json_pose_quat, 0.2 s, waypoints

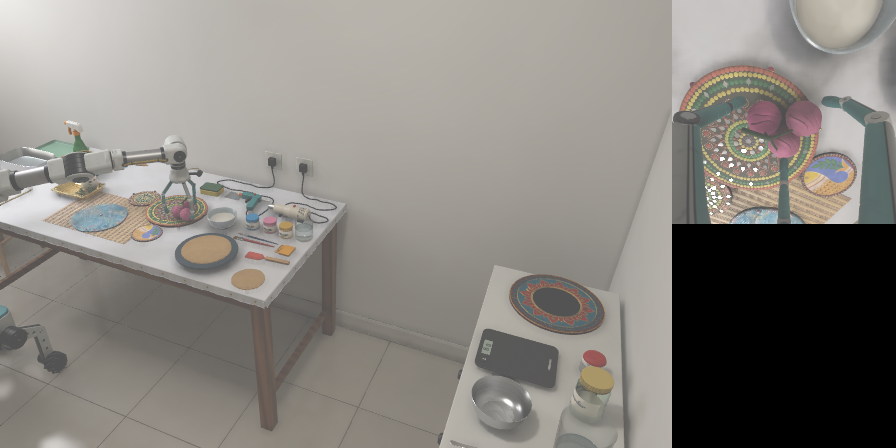R 620 -734 -6, 0 0 -100, -100 -2 0, 129, tips 0 -71 200, 61 35 199, -61 35 199. Base. Camera -948 -2111 1160, 78 34 -52, 41 -91 1
{"arm": {"position": [0.620, -0.734, -0.006], "rotation": [0.000, -0.716, 0.698, 0.001], "gripper": 0.129, "thumb": [0.000, -0.071, 0.200], "index": [0.061, 0.035, 0.199], "middle": [-0.061, 0.035, 0.199]}, "base": [0.000, 0.000, 0.000]}

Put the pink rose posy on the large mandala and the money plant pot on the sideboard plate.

{"arm": {"position": [0.618, -0.733, -0.006], "index": [0.061, 0.035, 0.200], "middle": [-0.061, 0.035, 0.200]}}
